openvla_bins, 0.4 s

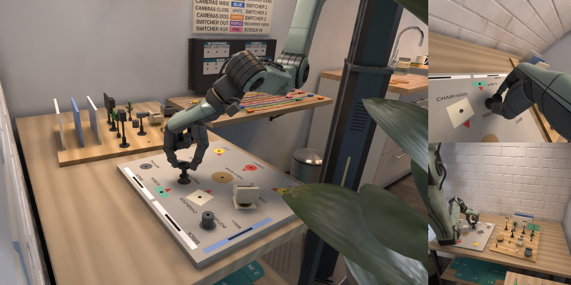R -74 49 702, -8 91 40, -98 -14 12, 13, tips 20 33 148, 21 77 150, 8 54 75, -13 52 68. Base. Camera 397, 5 -92 -40

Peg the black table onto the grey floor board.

127 133 130 128 128 128 0 128 129 127 128 128 128 128 128 128 128 128 128 128 128 128
